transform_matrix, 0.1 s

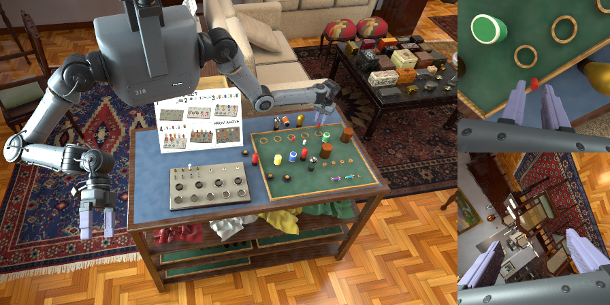R 525 -291 1205, 85 -22 -47, -37 38 -85, 94. L 56 788 893, -1 0 -100, -82 -57 0, 27. Base. Camera 1045 -93 2030, -62 23 -75, 34 94 0
right matrix: -0.364 -0.370 0.854 0.525 -0.899 0.379 -0.219 -0.291 -0.243 -0.848 -0.471 1.205; gripper: 0.094
left matrix: 0.568 -0.823 -0.006 0.056 -0.823 -0.568 0.000 0.788 -0.003 0.005 -1.000 0.893; gripper: 0.027
base: 0.000 0.000 0.000

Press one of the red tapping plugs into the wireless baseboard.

right matrix: -0.365 -0.370 0.855 0.525 -0.899 0.379 -0.219 -0.291 -0.243 -0.848 -0.471 1.206
left matrix: 0.567 -0.824 -0.008 0.056 -0.824 -0.567 0.003 0.788 -0.007 0.005 -1.000 0.890
